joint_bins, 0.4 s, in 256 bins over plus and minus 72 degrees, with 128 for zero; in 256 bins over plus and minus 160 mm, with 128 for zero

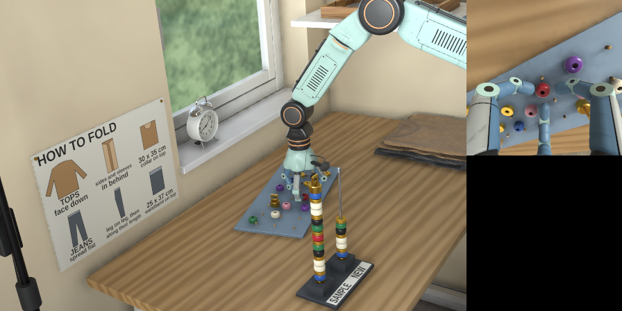R joints -9 51 87 -2 35 -37, 537 91 20, 0 0 -100, 68 73 0, 34, tips 0 -25 132, 22 13 133, -22 13 133. Torso joints 283. Base. Camera -259 1373 817, 57 -72 -40, -80 -59 -10

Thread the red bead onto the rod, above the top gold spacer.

128 131 127 128 127 128 62 128 128 128 128 128 128 128 128 128 128 128 128 128
